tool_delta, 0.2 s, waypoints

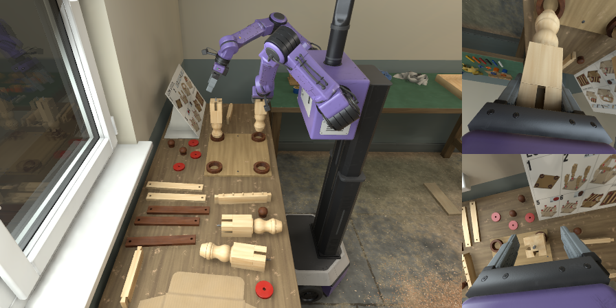R -101 592 1362, -43 90 1, 3 1 100, 84. L 146 660 1343, 2 71 70, -100 0 2, 62. Base. Camera 897, 0 60 80, 100 0 0

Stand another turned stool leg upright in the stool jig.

R500500500500501501500 L500499498500501499480 B500500500
